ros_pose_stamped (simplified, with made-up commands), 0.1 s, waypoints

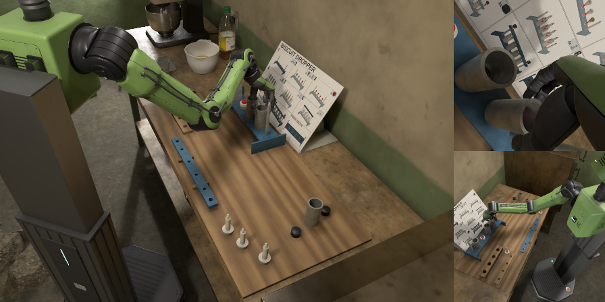R 517 -451 150, -39 -15 -91, 78 -58 -23, 51, tips 15 14 124, 24 80 126, 7 80 126, -10 40 65. Base. Camera -623 -697 969, 71 24 -66, 32 -95 0
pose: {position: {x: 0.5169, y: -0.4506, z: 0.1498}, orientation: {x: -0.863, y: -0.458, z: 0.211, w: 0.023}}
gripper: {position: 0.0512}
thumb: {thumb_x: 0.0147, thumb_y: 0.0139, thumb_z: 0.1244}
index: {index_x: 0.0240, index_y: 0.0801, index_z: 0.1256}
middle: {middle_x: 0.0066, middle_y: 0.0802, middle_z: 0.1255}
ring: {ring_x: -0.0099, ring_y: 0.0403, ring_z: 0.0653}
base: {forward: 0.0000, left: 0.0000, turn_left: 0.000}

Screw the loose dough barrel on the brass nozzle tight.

pose: {position: {x: 0.5168, y: -0.4493, z: 0.1494}, orientation: {x: -0.791, y: -0.558, z: 0.251, w: -0.021}}
gripper: {position: 0.0425}
thumb: {thumb_x: 0.0152, thumb_y: 0.0190, thumb_z: 0.1244}
index: {index_x: 0.0240, index_y: 0.0767, index_z: 0.1256}
middle: {middle_x: 0.0066, middle_y: 0.0763, middle_z: 0.1255}
ring: {ring_x: -0.0099, ring_y: 0.0404, ring_z: 0.0655}
